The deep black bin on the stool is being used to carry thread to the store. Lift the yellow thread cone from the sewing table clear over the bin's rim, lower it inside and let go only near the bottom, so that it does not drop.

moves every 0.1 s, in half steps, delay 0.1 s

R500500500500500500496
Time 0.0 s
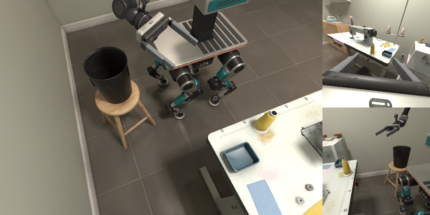C560 R516616371576527441438503422128e486520448

R512502494502502504500
R530504482506502509492
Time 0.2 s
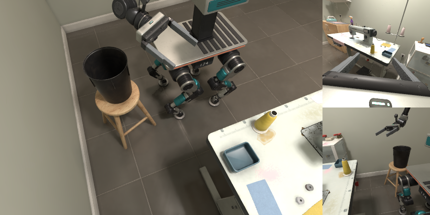C560 R516616371576527441438503422124e486520448

R557504465513506517500
R580506449518510523492
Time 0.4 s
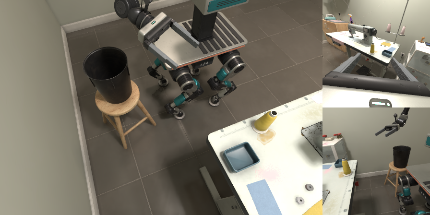C560 R522617367573534441436503423109e489517447

R600508439522514528500
R611508434523518529492
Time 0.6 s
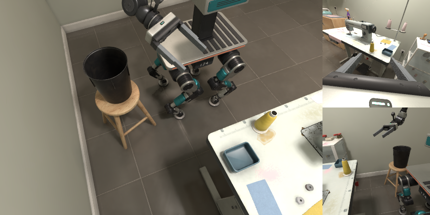C560 R528618363569541440434503425109e497512446

R616508431523520529500
R619508433525524527492
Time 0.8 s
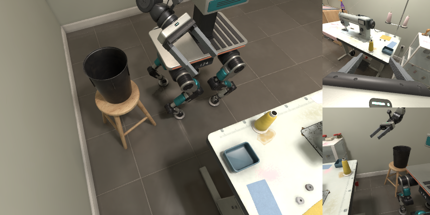C560 R538618357562550440429502429101e505507444

R620508436526524526500
R620510438527526524492
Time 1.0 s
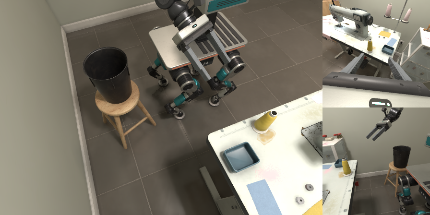C560 R548619352554559440425502434093e514504443

R613512441525524523500
R606514445525522520500
